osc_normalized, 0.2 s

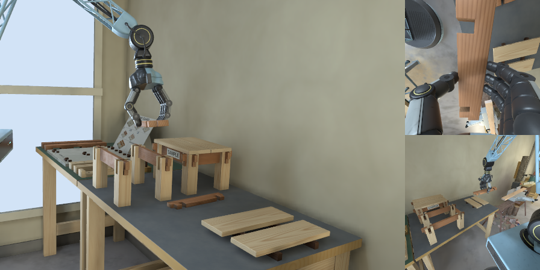R 651 -45 413, 12 -13 -98, 99 5 12, 54, tips 0 -41 176, 30 36 178, 0 36 178, -30 36 178. Base. Camera 429 -1370 565, 30 94 -15, 96 -29 5

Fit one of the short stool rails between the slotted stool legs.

[0.000, 0.000, 0.000, 0.000, 0.000, 0.000, 0.49, 0.000, 0.000, 0.000, 0.000, 0.000, 0.000, 0.000, 0.000, 0.000, 0.000, 0.000, 0.000, 0.055, 0.001, 0.039]
